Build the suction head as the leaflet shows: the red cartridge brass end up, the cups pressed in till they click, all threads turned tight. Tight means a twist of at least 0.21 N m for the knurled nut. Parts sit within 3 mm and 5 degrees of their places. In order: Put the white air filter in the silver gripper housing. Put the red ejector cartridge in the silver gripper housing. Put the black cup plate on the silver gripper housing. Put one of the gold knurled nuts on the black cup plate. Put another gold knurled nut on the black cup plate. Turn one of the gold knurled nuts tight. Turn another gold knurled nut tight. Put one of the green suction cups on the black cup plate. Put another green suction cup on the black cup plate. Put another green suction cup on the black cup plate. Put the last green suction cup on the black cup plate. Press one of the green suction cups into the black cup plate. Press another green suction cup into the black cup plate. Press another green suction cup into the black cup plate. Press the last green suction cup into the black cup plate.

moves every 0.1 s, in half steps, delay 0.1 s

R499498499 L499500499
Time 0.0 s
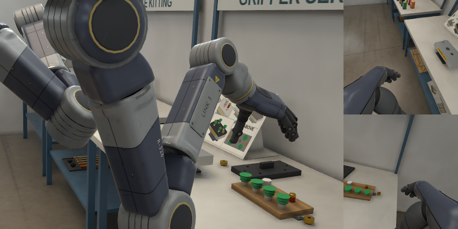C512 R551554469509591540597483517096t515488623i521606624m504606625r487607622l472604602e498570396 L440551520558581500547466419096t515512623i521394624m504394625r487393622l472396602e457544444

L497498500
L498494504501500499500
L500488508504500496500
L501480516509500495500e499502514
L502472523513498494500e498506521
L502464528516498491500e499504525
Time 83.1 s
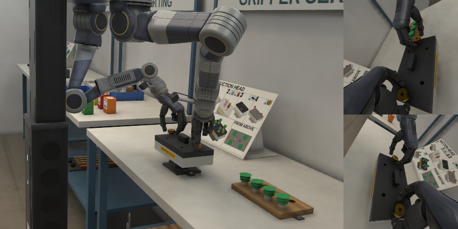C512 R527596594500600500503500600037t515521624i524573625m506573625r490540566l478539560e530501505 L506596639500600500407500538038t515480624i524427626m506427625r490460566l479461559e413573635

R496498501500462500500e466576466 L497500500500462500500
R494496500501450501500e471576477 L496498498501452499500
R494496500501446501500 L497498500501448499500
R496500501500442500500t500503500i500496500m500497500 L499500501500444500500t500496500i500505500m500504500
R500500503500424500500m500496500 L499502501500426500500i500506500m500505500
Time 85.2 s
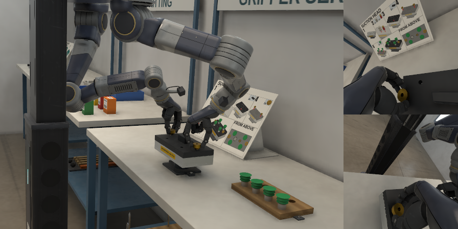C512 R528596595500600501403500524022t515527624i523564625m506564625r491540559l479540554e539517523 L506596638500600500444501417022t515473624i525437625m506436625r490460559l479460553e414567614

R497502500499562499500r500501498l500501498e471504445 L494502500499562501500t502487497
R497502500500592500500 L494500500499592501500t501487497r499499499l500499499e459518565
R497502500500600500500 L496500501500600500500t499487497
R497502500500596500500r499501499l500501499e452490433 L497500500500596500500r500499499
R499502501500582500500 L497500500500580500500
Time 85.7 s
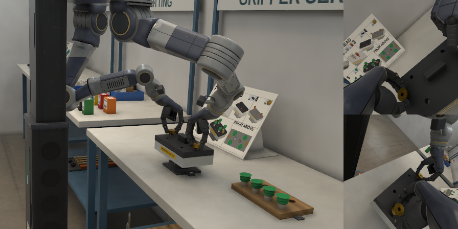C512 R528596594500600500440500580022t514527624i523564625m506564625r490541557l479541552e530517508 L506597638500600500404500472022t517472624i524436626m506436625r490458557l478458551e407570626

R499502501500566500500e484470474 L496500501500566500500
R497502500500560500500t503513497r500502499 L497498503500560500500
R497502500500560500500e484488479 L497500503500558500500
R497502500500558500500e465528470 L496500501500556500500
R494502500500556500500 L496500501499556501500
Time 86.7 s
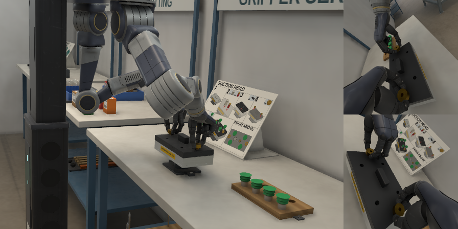C512 R527597595500600501558499581021t515527624i523563625m506564625r490543556l478542551e500539495 L506597638501600501444500583022t515473624i524436626m506435626r490458556l478458551e423575649

R499502501499604501500e475582574 L497500503501602501500
R499500501497608500500e513570588 L497500503500606500500
R499500501499602499500 L497500503499600501500e586456576
R497500500499564499500e463556578 L498498504500562503500
Re461528538
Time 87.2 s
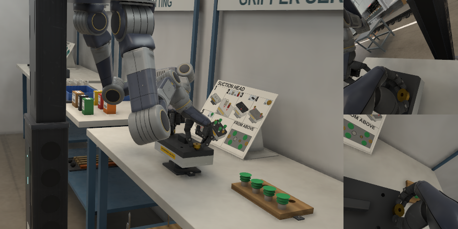C512 R528596595500600501600500508022t515526624i523563625m506564625r490543556l478542551e489563516 L506597638501600500527500596022t514473624i524437626m506436626r490457556l478458551e445568672

R496502498499504501500e462516518 L497500503500504500500
Rt503511497i500496499m500495498e463514515
Rt502509498i500497500m500496499e467512514 Lt500489497
R496500501500504500500t501504499i500499499m500498499 L499498501501502499500t500495499i499504499m500503499
R496500501500510500500t499500500i499500500m499500500 L499498501501508499500t500501500i500499500m500499500e508490515
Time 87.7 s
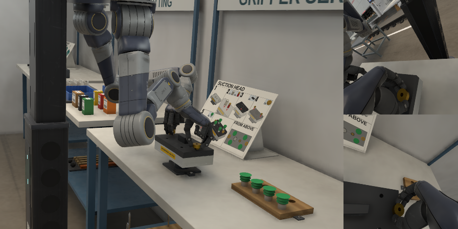C512 R528596594500600500600500497022t516527624i524564625m506564625r490543556l478542551e479568523 L506597638500600499537500593022t514472624i524436626m506435626r490457556l478458551e448566674

R497500500500504500500t499498500i499501500m500501500 L497500503501504501500t500502500i500498500m500498500e506490519
R497500500500492500500t500497500i500502500m500502500e516492488 L497500503501492501500t500503500i500497500m500497500e497496511
R497500500500464500500t500496500i500503500m500503500e542468445 L497500500500464500500t500504500i500497500m500497500e468514491
R497500500500430500500t500495500i500506500m500507500r500499502l500499501 L497500500500430500500t500505500i500492499m500494499r500502502l500501501
R499500499500408500500t500497500i500506500r500498506l500500503 L496500498500408500500r500501504l500501503
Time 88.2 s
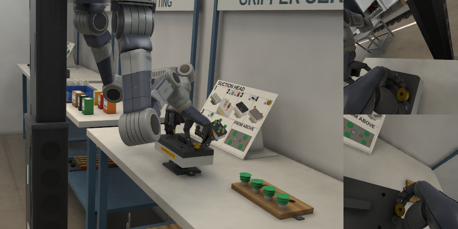C512 R528597595500600500599500514029t515523624i523567625m506568625r490543556l478542551e483566519 L506597639500600500521500598031t514476624i524431626m505431626r490457556l478458551e446566675

R497500497501396499500r500499504l500499504 L497500497501398499500t501502500i499496499r501503505l500501503
R496498498503396500500m500501500r500497504l501497504 L499498499501398499500m501500500r500501506l501502506
R499496499503404500500r500498504l501498505e593370445 L499498499500406500500i500501500
R500496500503414500500 L499500501500414500500r500499503l501501504
R501496501503438500500 L499500501501438499500r500500502
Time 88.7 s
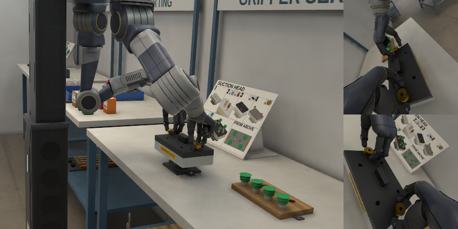C512 R527597594500600499547501588037t515521624i523572625m506573625r490539563l479539558e504536495 L506596638500600500434500575038t515479624i524426625m506427625r490460564l479461558e424575651

R501496501501462499500r500500502l500500501 L497500503501462499500r500500502
R499500501501472499500 L496500501500474500500l500500501
R497500500500474500500r500501501 L496498498500476500500
R497498500500476500500r500501501 L496500498501476499500
R496498501501476501500 L497500500501476499500
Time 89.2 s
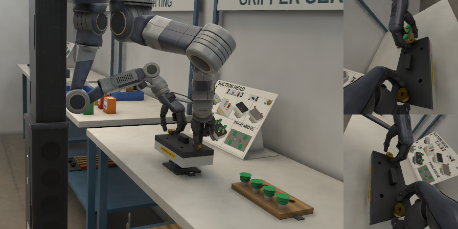C512 R527597594500600500513500599037t515521624i523572625m506573625r490540566l478539559e523511499 L506596639500600500412500547037t515479624i524427625m506427625r490460566l479461560e416574637

R497500500501476501500 L497500500500476500500
R503502500499478499500e522476524 L499500501500476500500
R501500501499472499500e469564463 L499498501500472500500
R494496500500458500500e459588459 L497498497500460500500
R494496500503448500500e471578480 L496500496501450499500
